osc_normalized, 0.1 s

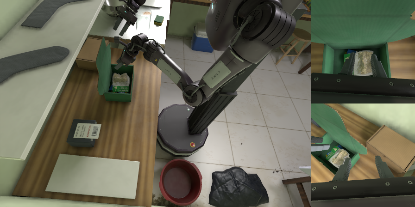R 565 -210 257, 53 46 -71, 64 -77 -1, 55. L 549 -20 179, 58 -7 -81, -11 -99 0, 35. Base. Camera 395 626 824, -8 -53 -85, -100 -1 10

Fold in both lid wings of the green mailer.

[0.022, 0.027, -0.019, 0.000, 0.000, 0.000, 0.01, -0.001, 0.080, 0.019, -0.033, -0.096, -0.064, 0.00, 0.000, 0.000, 0.000]
